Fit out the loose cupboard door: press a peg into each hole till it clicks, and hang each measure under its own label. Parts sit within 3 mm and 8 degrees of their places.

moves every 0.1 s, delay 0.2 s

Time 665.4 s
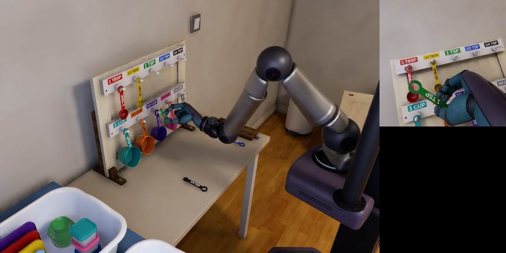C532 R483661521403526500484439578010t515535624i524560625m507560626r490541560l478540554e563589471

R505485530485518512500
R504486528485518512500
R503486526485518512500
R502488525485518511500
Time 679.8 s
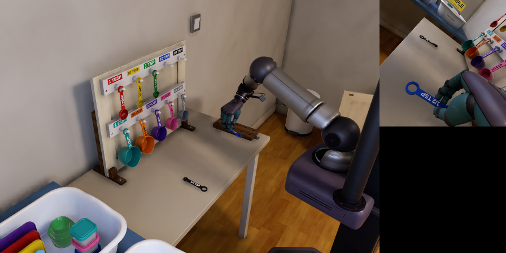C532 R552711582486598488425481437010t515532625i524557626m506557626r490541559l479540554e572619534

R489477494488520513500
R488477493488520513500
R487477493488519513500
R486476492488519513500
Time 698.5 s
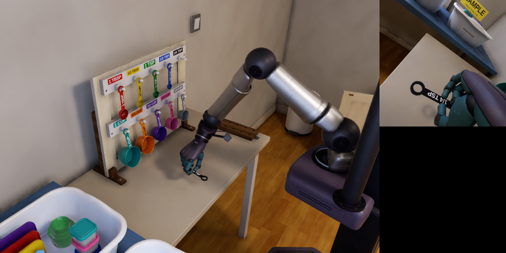C532 R507718507491599488431486429002t517534606i519559608m507543567r490540559l479540553e560598497

R505474521484518511500
R505474523485518510500r499501499
R506474524485518510500
R506474525485519511500
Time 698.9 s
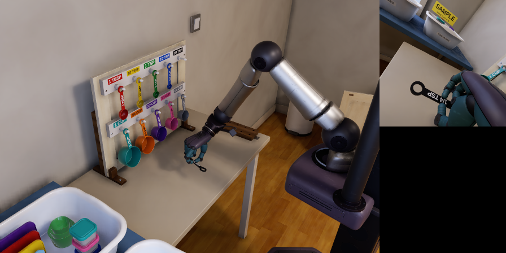C532 R508710512477594475422467447003t517534606i519559608m507544565r490541559l479541553e566596505

R506474526485519511500
R506473527485518511500
R506473528485518511500
R506473530485518511500
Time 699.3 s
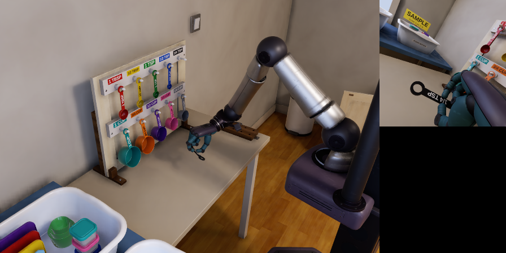C532 R508701519460586467418451470003t517534606i519559608m507544565r490541558l478541552e572594512

R507473530485518511500
R507474530485518511500
R507474531485518511500
R506474531485519511500
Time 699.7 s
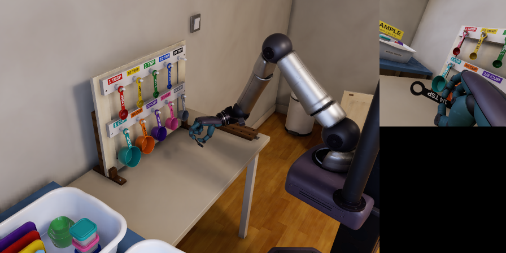C532 R509693528444575463421439495003t517534606i519559608m507544565r490541558l478541552e577594518

R506474531485519511500e512499511
R506474531485518511500e511499509
R506474531485518511500
R505475531485518511500
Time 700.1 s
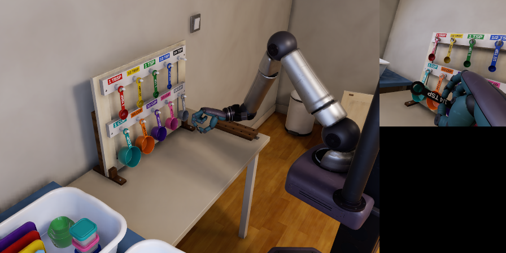C532 R510684538429561465430431521003t517534606i519559608m507544565r490541558l478541552e582593522

R505475531485518511500
R505476530486518512500
R505476530486519512500
R504477529485519512500
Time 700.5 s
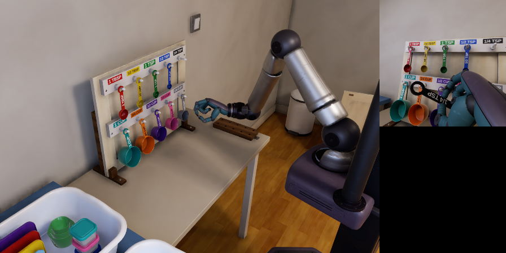C532 R511676548416547471445429544003t517534606i519559608m507544565r490541558l478541552e586592525

R503477529485519511500
R503478529485518511500
R503478528486518511500
R502479527486518512500
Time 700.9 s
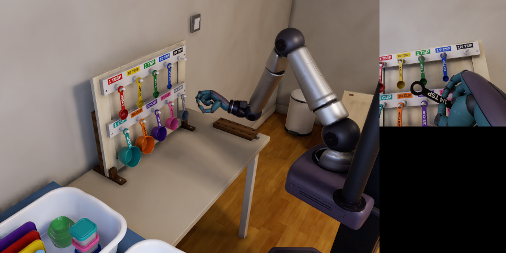C532 R512668558407532483465432565003t517534606i519559608m507544565r490541558l478541552e589591526

R501480526485518512500
R501481526485518512500
R500482525485518511500
R499483524485518511500
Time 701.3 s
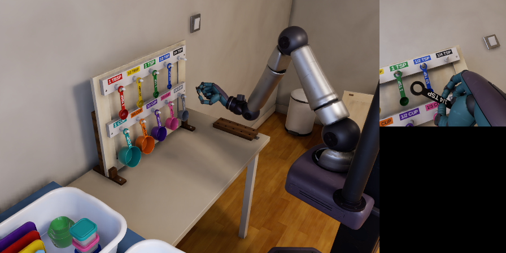C532 R512661567402519498487441579003t517534606i519559608m507544565r490541558l478541552e592590526

R498484522485518511500
R497485521485518512500
R496486520485518512500t501502500i500496498r500501499
R496486519485518512500
